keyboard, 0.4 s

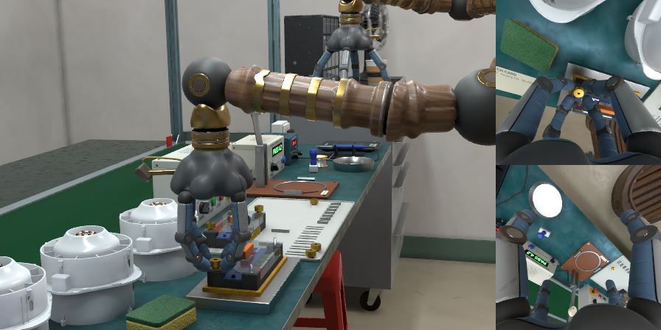R 295 151 1984, 0 100 0, -32 0 -95, 195, tips 0 -110 179, 109 0 179, 0 109 179, -109 0 179. L -63 349 1057, 0 100 1, -71 0 70, 30, tips 0 25 179, 25 0 179, 1 -25 179, -25 0 179. Base. Camera 426, -1 18 98, 100 3 0

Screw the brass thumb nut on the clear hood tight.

L> d1 q15
